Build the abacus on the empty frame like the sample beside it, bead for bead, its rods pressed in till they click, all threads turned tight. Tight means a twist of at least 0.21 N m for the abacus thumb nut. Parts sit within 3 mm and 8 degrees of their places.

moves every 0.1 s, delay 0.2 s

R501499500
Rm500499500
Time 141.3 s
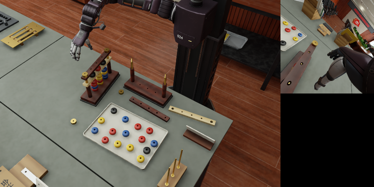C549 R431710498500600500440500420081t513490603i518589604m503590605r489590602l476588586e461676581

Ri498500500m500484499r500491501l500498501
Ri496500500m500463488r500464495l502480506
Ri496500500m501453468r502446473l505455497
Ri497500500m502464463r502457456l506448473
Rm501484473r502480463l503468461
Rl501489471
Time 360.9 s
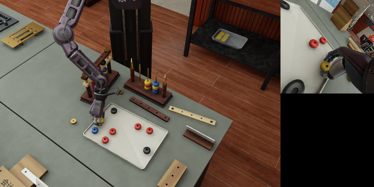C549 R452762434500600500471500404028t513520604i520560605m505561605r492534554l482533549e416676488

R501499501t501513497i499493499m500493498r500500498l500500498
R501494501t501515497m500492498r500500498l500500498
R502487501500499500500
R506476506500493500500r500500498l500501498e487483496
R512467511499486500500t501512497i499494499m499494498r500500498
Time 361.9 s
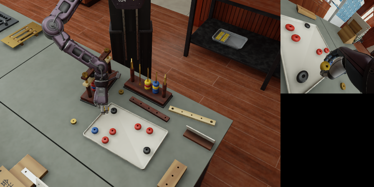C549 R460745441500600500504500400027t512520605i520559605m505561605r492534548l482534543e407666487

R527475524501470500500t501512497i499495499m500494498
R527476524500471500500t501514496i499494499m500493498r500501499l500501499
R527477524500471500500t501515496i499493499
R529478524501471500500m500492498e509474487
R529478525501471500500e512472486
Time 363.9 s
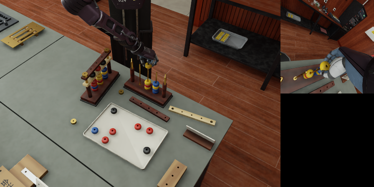C549 R510716484500600500598500518027t512520605i520559605m505560605r491536547l482535543e443623470

R500504501
R500509501t501510498
R500514501t501514497i500495499m499493498
R500519501t501515496i499494499
R501527500m500492498
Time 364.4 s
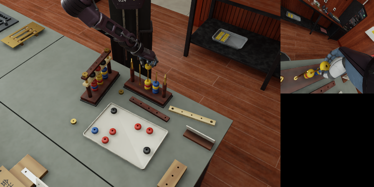C549 R509718484500600500598500517027t513520604i520559605m505560605r491536547l482535543e442626469

R501534500t501511497i499495499m500494498
R501535501t500504500i500498500m500498500
R501530501t500499500i500501500m500501500
R501518501t500497500i500503500m500503500
Rt500496500i500505500m500505500
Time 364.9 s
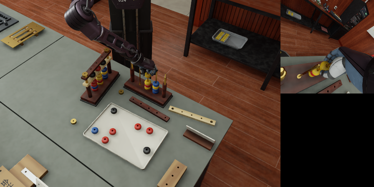C549 R509734484500600500598500517028t513519605i520559605m505560605r491536547l482535543e442640469

hold
Rt500497500i500502500m500501500r500500501l500499502
R501498500i500501500r500497503
R501489500r500499505l501498504
R500478501r500499503l500500503
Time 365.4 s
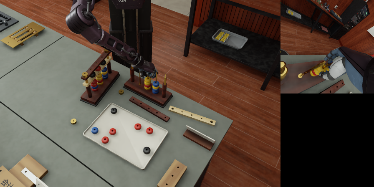C549 R509737484500600500598500517037t513515605i520564605m505565605r492535548l481535544e442645470

R500468501r500500502l500500503
R500462500r500500502l500500502
R498463495500503500500
R493468488500506500500r500500502
R485478476500512500500r500500502l500500501
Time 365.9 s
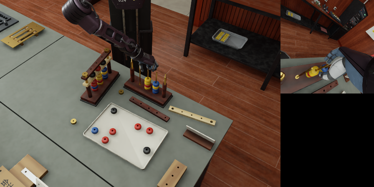C549 R509723484500600500599500517037t513515605i520564605m505564605r492534553l482534548e442633469

R478490465500516500500
R474501458500519500500
R472509456500521500500l501499501
R472515456500521501500
R473518456500521501500
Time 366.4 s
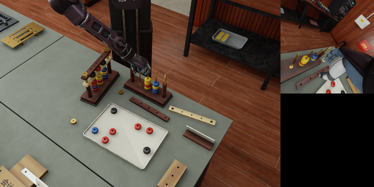C549 R499716467501600500600499491037t513515605i520564605m505564605r492534555l481534549e431624471

R474520458500521500500
R474523458499522500500
R475525459499521501500
R475526460499521501500
R477528461499521500500
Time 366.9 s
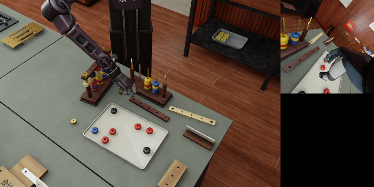C549 R484727444500600500588500453037t513515605i520564605m505564605r492534555l482533550e421634473

R476531462499522500500
R478533464500522500500
R480535466499520500500
R486534475499515500500
R492529485499509501500
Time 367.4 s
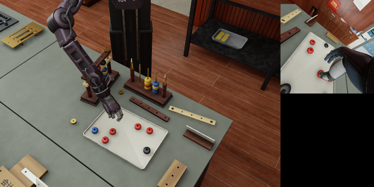C549 R470743424500600501564500423037t513515605i520564605m505564605r492534555l482533550e421649474

R498517493
hold
R501500500
hold
R501499501500500500500
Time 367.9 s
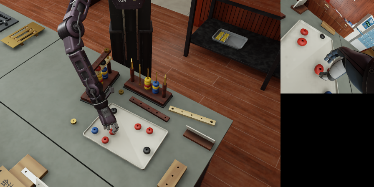C549 R467753418500600500555500417037t513515605i520564605m505564605r492534555l482533550e429660475

hold
hold
R501509500
R502518500t500505500i500495500m500496500
R502521501
R502518501t500505500i500495500m500495500
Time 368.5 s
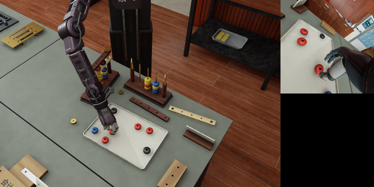C549 R467754418500600500555500417037t513515605i520564605m505564605r492534555l482533550e431660475

R501511501i500499500m500499500
Rt500507498i499497499m500497499r500500499l500500499
Rt500509498i499496499r500500497l500500498
R501500501t500510498i499495499m500495499
Rt501511498i500495499m500494499l501500498
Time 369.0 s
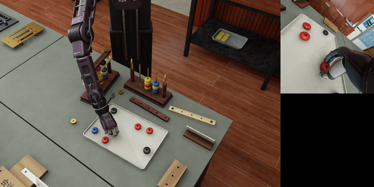C549 R467762418500600500555500417028t513519605i520559605m505561605r492534555l482533550e438667476

Rt501512497i500494499r500500498l501500498
R501499501t501513497m500493498r500500498
R500494501t501514497i499493499m500492498r500500498l500500498
R501488503
R506479515500495500500r500500498l500500498
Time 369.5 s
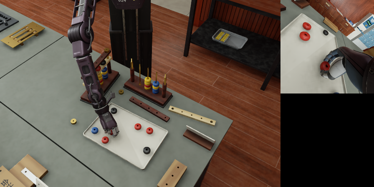C549 R467761418500600500555500417026t513520604i520558605m505560605r492534551l483533547e438667476

R513470528500489500500e458479501
R518463538500483499500t501510498i499496499m500495498r500501498l500501498
R521465545500478500500t501508498i499497499
R522468548500476500500t500507499m500496499
R522469549501476500500t500506499r500501500l500501500
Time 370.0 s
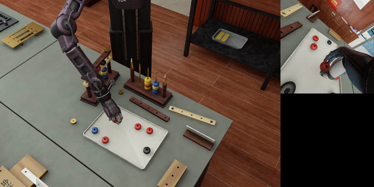C549 R472748430500600500569500428026t513520604i520558605m505560605r492534549l482533544e422658477

R521471550501476500500t500510498i500496499m500495499
R521472550501476500500r500501499l500501500
R522472551501475500500l500501499
R522473551501476500500
R522474551501476500500r499501499
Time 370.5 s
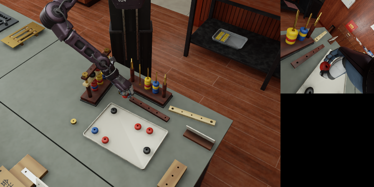C549 R484732454500600499593499463027t513520605i520558605m505560605r492535548l482535544e416644476

R522474551501476501500t500509498
R521476551501476501500
R521478550501477501500
R518486542501484500500t501509498
R514493532501491500500
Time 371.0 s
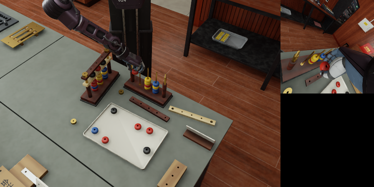C549 R495719480500600499600500505027t513520605i520558605m505560605r491536547l482535543e424629472

R507498518501496500500
hold
R501500501
hold
Rt500510498m500495498
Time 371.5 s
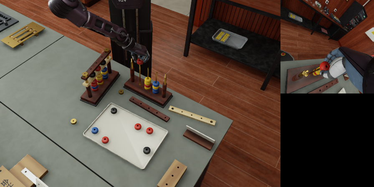C549 R499716491500600500598500517027t513520604i520558605m505560605r491536547l482535543e430627471

R500505501
R500510502
R500514501m500494498
R501518501t501511497
R501527501t501512497i499496499
R501535501t500509498i499497499m500495498
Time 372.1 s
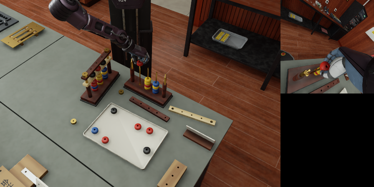C549 R499719491500600500598500517027t513520604i520558605m505560605r491536547l482535543e430631471

R501535500t500503500i500499500m500499500
R501530500t500499500i500501500m500501500
R501518501t500497500i500503500m500503500
R501506501t499496500i500505500m500505500
hold
